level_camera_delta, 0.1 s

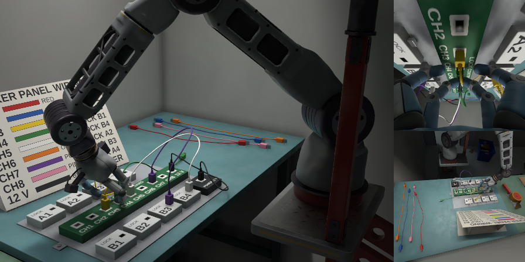R -198 488 990, 28 85 44, -85 1 52, 46, tips 18 -31 130, 18 32 130, -18 11 147, -18 -7 145. Base. Camera 533, 0 31 95, 100 -1 0

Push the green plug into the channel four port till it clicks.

R499500500499500501499t500501500i500500500m500490496r500506500 B500500500
